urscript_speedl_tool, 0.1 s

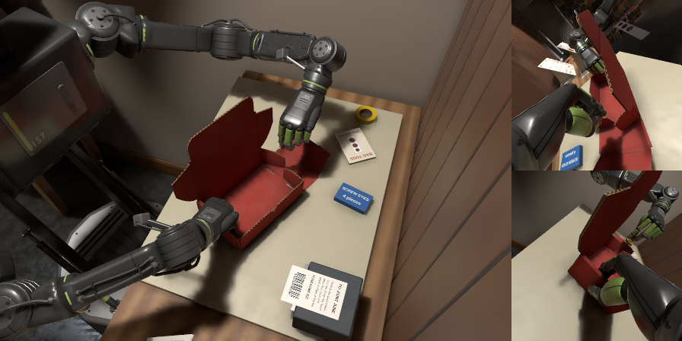R -116 844 449, 5 99 16, 44 -17 88, 2, tips 19 43 123, 22 63 125, 6 58 124, -10 43 56, -22 42 51. L 51 776 628, -12 97 -20, 50 24 84, 0, tips 16 -48 120, 26 -52 126, 5 -46 123, -10 -42 60, -21 -41 54. Base. Camera 895, -3 81 58, 100 3 0

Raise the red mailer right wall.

speedl(in_tool([-0.001, -0.046, -0.008, -0.03, 0.03, -0.12]), a=5) # right
rq_move(255) # right
set_thumb([0.000, 0.000, 0.000]) # right
set_index([0.000, 0.000, 0.000]) # right
set_middle([0.000, 0.000, 0.000]) # right
set_ring([0.000, 0.000, 0.000]) # right
set_little([0.000, 0.000, 0.000]) # right
speedl(in_tool([0.000, 0.000, 0.000, 0.00, 0.00, 0.00]), a=5) # left
rq_move(255) # left
set_thumb([0.000, 0.000, 0.000]) # left
set_index([0.000, 0.000, 0.000]) # left
set_middle([0.000, 0.000, 0.000]) # left
set_ring([0.000, 0.000, 0.000]) # left
set_little([0.000, 0.000, 0.000]) # left
set_base([0.000, 0.000, 0.00])
